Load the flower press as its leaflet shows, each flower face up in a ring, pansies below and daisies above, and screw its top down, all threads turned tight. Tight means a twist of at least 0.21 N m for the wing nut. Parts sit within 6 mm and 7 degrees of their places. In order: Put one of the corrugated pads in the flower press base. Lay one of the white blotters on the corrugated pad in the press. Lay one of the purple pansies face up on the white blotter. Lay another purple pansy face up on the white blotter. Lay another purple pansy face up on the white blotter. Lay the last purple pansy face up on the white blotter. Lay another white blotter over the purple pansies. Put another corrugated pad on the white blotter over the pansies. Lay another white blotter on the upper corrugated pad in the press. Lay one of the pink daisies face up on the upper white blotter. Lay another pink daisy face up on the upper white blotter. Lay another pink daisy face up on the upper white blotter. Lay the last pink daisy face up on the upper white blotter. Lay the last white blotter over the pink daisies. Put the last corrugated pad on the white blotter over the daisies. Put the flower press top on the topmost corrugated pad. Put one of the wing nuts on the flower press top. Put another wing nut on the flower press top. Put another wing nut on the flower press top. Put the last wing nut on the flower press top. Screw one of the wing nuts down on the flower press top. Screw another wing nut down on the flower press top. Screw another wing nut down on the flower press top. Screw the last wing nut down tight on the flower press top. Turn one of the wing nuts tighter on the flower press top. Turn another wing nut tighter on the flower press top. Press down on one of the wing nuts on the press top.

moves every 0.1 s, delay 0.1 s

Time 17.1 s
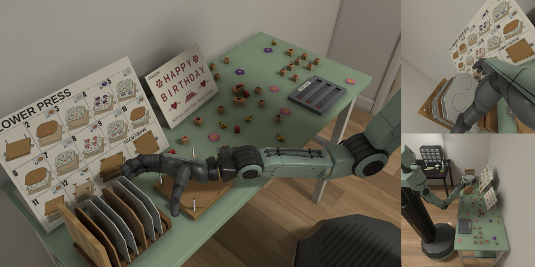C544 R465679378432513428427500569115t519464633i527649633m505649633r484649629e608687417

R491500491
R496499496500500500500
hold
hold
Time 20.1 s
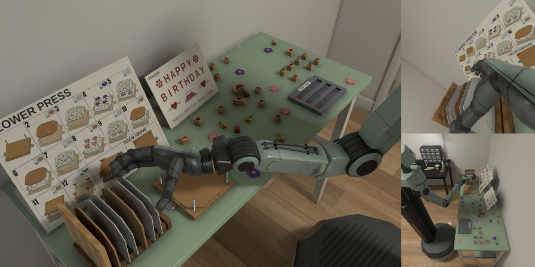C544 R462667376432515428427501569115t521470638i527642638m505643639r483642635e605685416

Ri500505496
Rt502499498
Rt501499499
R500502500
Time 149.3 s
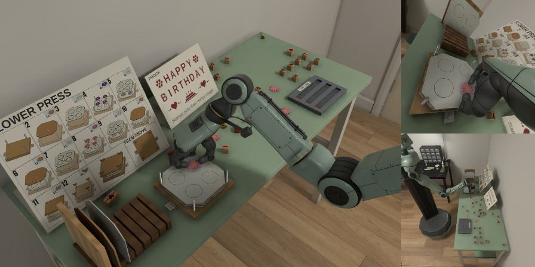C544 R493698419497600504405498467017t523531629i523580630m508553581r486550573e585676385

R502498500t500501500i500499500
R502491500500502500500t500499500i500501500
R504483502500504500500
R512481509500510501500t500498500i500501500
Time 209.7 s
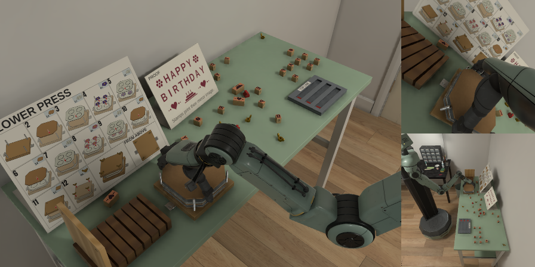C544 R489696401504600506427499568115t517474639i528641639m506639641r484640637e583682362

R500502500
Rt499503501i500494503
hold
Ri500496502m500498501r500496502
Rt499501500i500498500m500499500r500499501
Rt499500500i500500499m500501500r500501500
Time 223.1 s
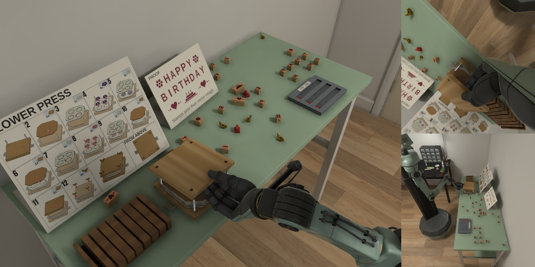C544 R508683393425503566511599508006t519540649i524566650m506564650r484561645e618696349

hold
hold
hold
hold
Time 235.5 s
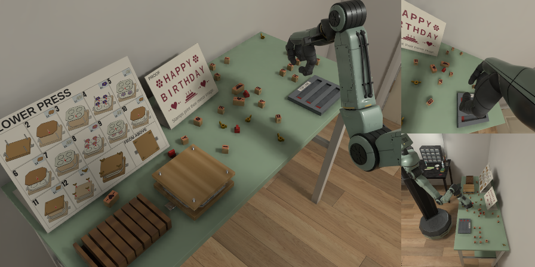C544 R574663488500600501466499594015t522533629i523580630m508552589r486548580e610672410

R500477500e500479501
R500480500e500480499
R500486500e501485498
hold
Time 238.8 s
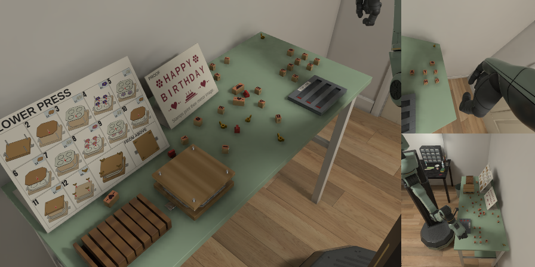C544 R641653550500600501494499600015t522533629i523580630m508552589r486548580e654662467

B556500500
B551500500
B545500500
B538500500
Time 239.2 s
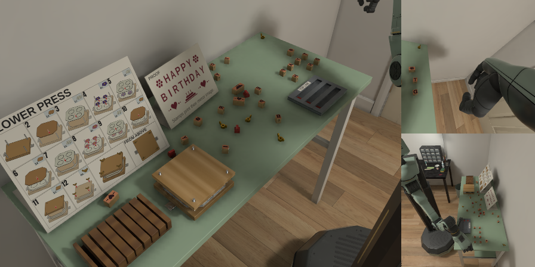C544 R649653572500600501494499600015t522533629i523580630m508552589r486548580e661662489

B531500500
B523500500
B514500500
hold
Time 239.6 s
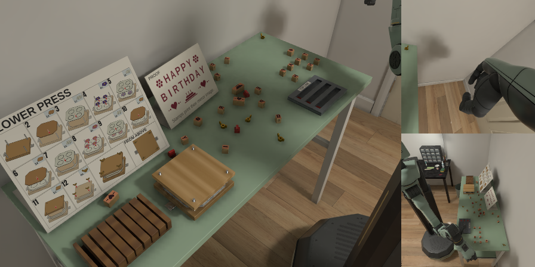C544 R653653584500600501494499600015t522533629i523580630m508552589r486548580e665662499

B501500503
B500500510
B500500518
B500500525
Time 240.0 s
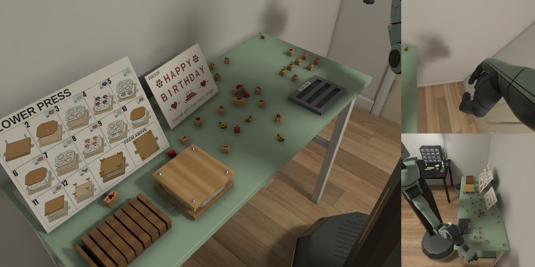C544 R651652584500600502493498600015t522533629i523580630m508552589r486548580e664662499

R499500500 B500500531
R498500499 B500500538
B499500544
B500500549
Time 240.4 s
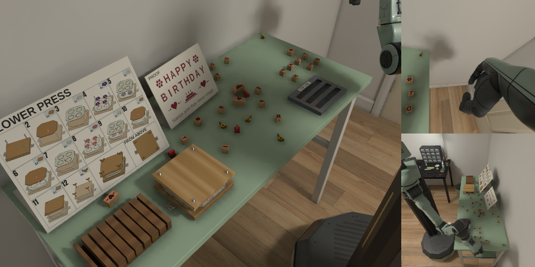C544 R632653582500600501482499598015t522533629i523580630m508552589r486548580e653662498

B500500554
B500500558
B500500561
R499499499 B500500564
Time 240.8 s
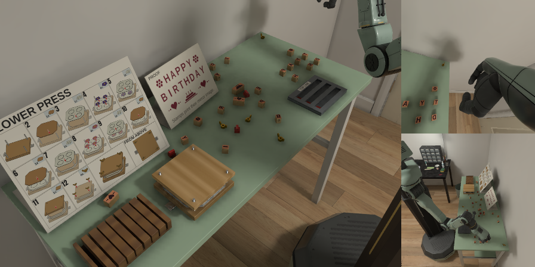C544 R608653575500600501468499595015t522533629i523580630m508552589r486548580e642662496

B500500566
B500500567
B500500568
B500500567
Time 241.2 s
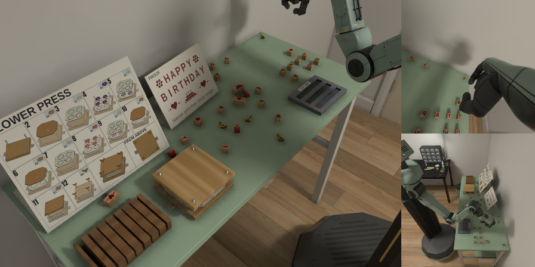C544 R573653559499600501447499585015t522533629i523580630m508552589r486548580e622662488

B500500566
B500500563
B500500561
B500500557
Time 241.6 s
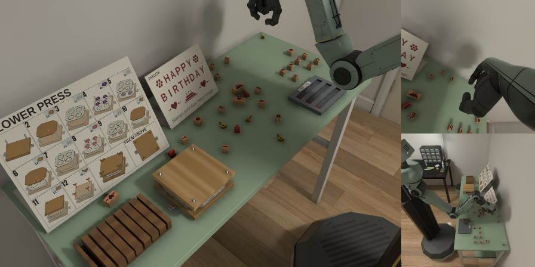C544 R549653540499600501433499574015t522533629i523580630m508552589r486548580e612662481

B500500553
B500500548
B500500543
R501500501 B500500537
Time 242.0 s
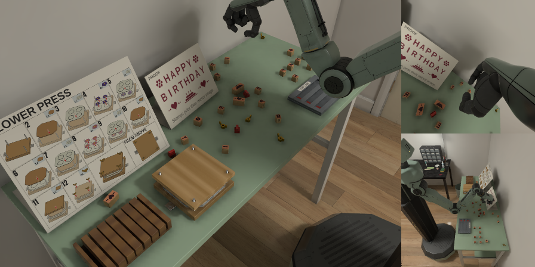C544 R529653518499600501421499561015t522533629i523580630m508552589r486548580e600662469

B500500531
B500500524
B500500517
R501500501 B500500509
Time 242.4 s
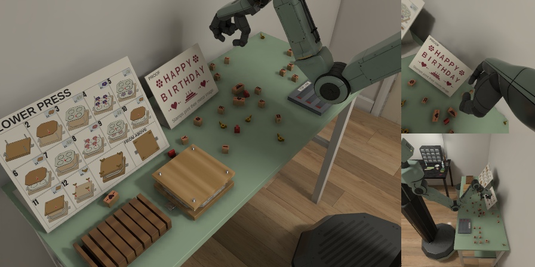C544 R521653506499600501416499555015t522533629i523580630m508552589r486548580e597662465

hold
hold
R505504511500504501500
R510508522499509502500
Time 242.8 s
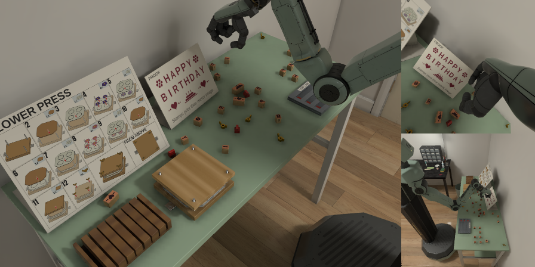C544 R520653505499600501416498554015t523533629i523580630m508552589r486548580e597662464

R515512534499514502500
R518515542499517503500
R520517545499518504500
R520517545499518504500
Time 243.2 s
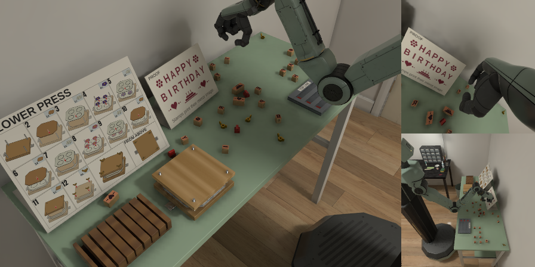C544 R527659521495600499430497571015t522533629i523580630m508552589r486548580e603665468

R521516546500519503500
R521517546500519503500
R520517545500519504500
R521517545500519504500
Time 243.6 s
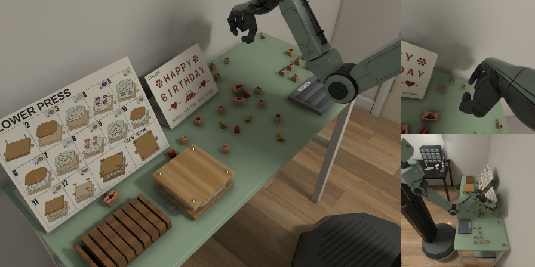C544 R534665538490600500449495586015t522533629i523580630m508552589r486548580e608666471

R521517545500519504500
R521518545500518504500
R522518546500518504500
R522517546500519504500
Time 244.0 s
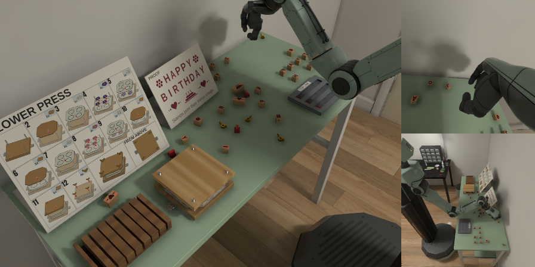C544 R543673558484599501475495597015t523533629i523580630m508552589r486548580e612666476

R522517545501519504500
R521517545501519504500
R521518544500519504500
R521518543501519504500
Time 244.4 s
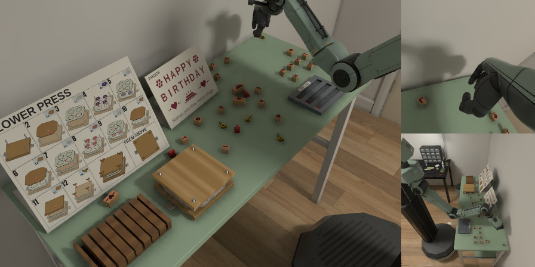C544 R554682581479598506507496600015t522533629i523580630m508552589r486548580e614662484

R521520541501519504500
R519521538501518504500
R516521531501517504500
R512521524501514503500
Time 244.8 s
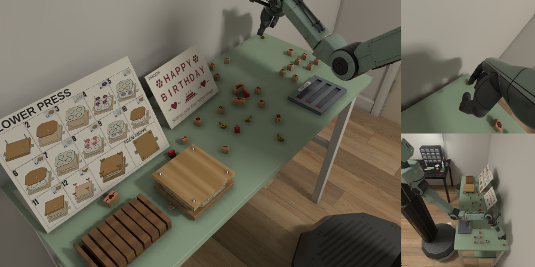C544 R561690597476596511532497595015t522533629i523580630m508552589r486548580e615658490

R508519517501509502500
R505516510501505501500
R502509505
hold
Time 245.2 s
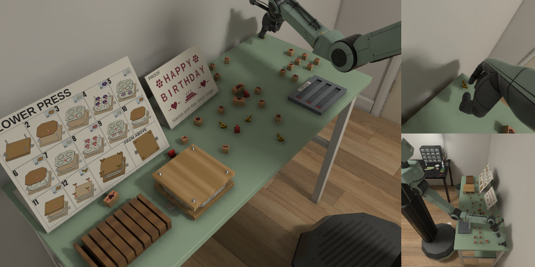C544 R565698605474596515545499589015t522533629i523580630m508552589r486548580e614654494

hold
hold
hold
R501503510
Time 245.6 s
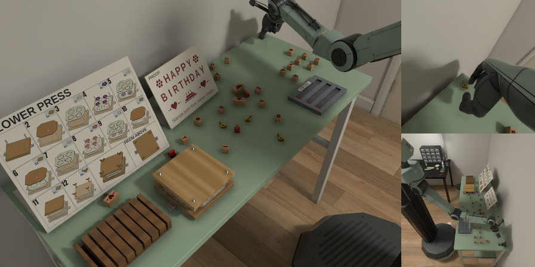C544 R565699605474595515546498589015t522533629i523580630m508552589r486548580e614654494

R502506520
R502512520499501500500
R502516514
R501516507
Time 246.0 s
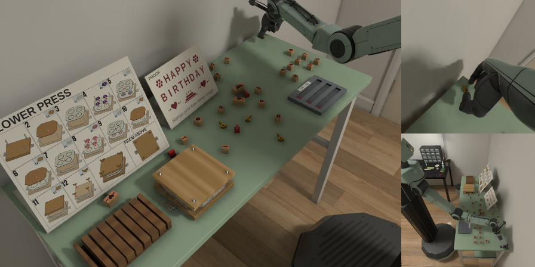C544 R566702612475596515546499589015t522533629i523580630m508552589r486548580e613648500

R501514502501500500500
R501509499
hold
R500500500
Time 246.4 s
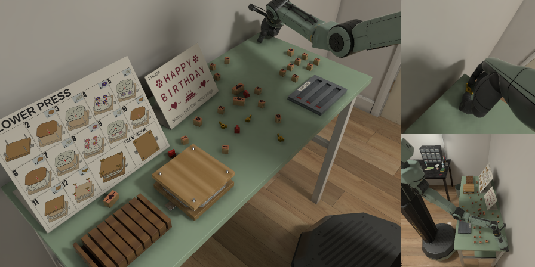C544 R566708613475596515546498589015t523533629i523580630m508552589r486548580e613646501

hold
Rt500502500i500498500
Rt500505500i501495500
hold
Ri501495500
Ri500495500
